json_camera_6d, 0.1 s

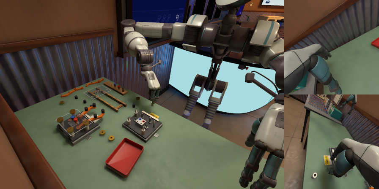R 60 26 863, -5 83 56, 31 54 -78, 15, tips 21 33 153, 23 83 155, 9 55 92. L 297 181 392, -5 83 56, 55 -45 71, 119, tips 21 14 152, 30 -130 154, 6 -130 154. Base. Camera 600, 4 -83 -56
{"right": {"position": [0.060, 0.026, 0.863], "rotation": [0.951, -0.129, 0.282, 0.306, 0.543, -0.782], "gripper": 0.015, "thumb": [0.021, 0.033, 0.153], "index": [0.023, 0.083, 0.155], "middle": [0.009, 0.055, 0.092]}, "left": {"position": [0.297, 0.181, 0.392], "rotation": [-0.834, -0.341, 0.433, 0.549, -0.446, 0.707], "gripper": 0.119, "thumb": [0.021, 0.014, 0.152], "index": [0.030, -0.130, 0.154], "middle": [0.006, -0.130, 0.154]}, "base": [0.000, 0.000, 0.000]}

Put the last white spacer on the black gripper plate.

{"right": {"position": [0.068, 0.016, 0.894], "rotation": [0.849, -0.272, 0.452, 0.527, 0.497, -0.690], "gripper": 0.015, "thumb": [0.021, 0.033, 0.153], "index": [0.023, 0.083, 0.155], "middle": [0.009, 0.055, 0.092]}, "left": {"position": [0.297, 0.183, 0.392], "rotation": [-0.835, -0.341, 0.433, 0.549, -0.447, 0.706], "gripper": 0.119, "thumb": [0.021, 0.014, 0.152], "index": [0.030, -0.130, 0.154], "middle": [0.006, -0.130, 0.154]}, "base": [0.000, 0.000, 0.000]}
